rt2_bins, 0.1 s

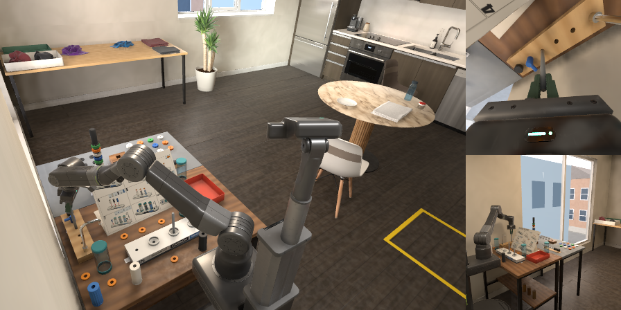R 639 486 163, 11 23 -97, -90 44 0, 11. Base. Camera -510 480 1141, 66 -50 -56, -55 -83 8

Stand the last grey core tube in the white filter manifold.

0 117 116 137 128 128 135 255 128 128 128
